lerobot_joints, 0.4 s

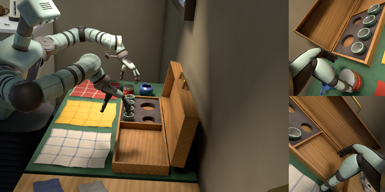R joints 97 85 -62 127 -136 93 -139, 529 -221 934, 0 0 -100, 100 0 0, 81, tips 13 -10 103, 18 89 104, 3 90 105. L joints 81 85 -54 114 99 -68 46, 567 242 890, 0 0 -100, -89 45 0, 76, tips 13 5 104, 18 -83 105, 4 -83 105. Torso joints 120. Base. Camera 590 -1326 1483, 4 92 -40, 100 -1 8
{"right_j1.pos": 96.9, "right_j2.pos": 85.1, "right_j3.pos": -62.0, "right_j4.pos": 126.7, "right_j5.pos": -136.1, "right_j6.pos": 92.6, "right_j7.pos": -139.0, "right_grip.pos": 100, "right_thumb_x.pos": 12.6, "right_thumb_y.pos": -10.3, "right_thumb_z.pos": 103.3, "right_index_x.pos": 17.8, "right_index_y.pos": 89.0, "right_index_z.pos": 104.3, "right_middle_x.pos": 3.4, "right_middle_y.pos": 89.6, "right_middle_z.pos": 105.3, "left_j1.pos": 80.7, "left_j2.pos": 85.1, "left_j3.pos": -54.3, "left_j4.pos": 114.2, "left_j5.pos": 99.4, "left_j6.pos": -67.9, "left_j7.pos": 45.6, "left_grip.pos": 94, "left_thumb_x.pos": 12.7, "left_thumb_y.pos": 4.9, "left_thumb_z.pos": 104.4, "left_index_x.pos": 17.8, "left_index_y.pos": -83.4, "left_index_z.pos": 105.3, "left_middle_x.pos": 3.5, "left_middle_y.pos": -83.3, "left_middle_z.pos": 105.3, "t1.pos": 119.7, "forward.pos": 0.0, "left.pos": 0.0, "turn_left.pos": 0.0}

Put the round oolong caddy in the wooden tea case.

{"right_j1.pos": 96.9, "right_j2.pos": 85.0, "right_j3.pos": -62.0, "right_j4.pos": 126.6, "right_j5.pos": -136.1, "right_j6.pos": 92.6, "right_j7.pos": -139.0, "right_grip.pos": 100, "right_thumb_x.pos": 12.6, "right_thumb_y.pos": -10.3, "right_thumb_z.pos": 103.3, "right_index_x.pos": 17.8, "right_index_y.pos": 89.0, "right_index_z.pos": 104.3, "right_middle_x.pos": 3.4, "right_middle_y.pos": 89.6, "right_middle_z.pos": 105.3, "left_j1.pos": 75.4, "left_j2.pos": 85.4, "left_j3.pos": -55.3, "left_j4.pos": 115.2, "left_j5.pos": 92.0, "left_j6.pos": -62.9, "left_j7.pos": 47.6, "left_grip.pos": 94, "left_thumb_x.pos": 12.7, "left_thumb_y.pos": 4.8, "left_thumb_z.pos": 104.4, "left_index_x.pos": 17.7, "left_index_y.pos": -83.3, "left_index_z.pos": 105.4, "left_middle_x.pos": 3.6, "left_middle_y.pos": -83.5, "left_middle_z.pos": 105.3, "t1.pos": 119.6, "forward.pos": 0.1, "left.pos": 0.1, "turn_left.pos": 0.0}
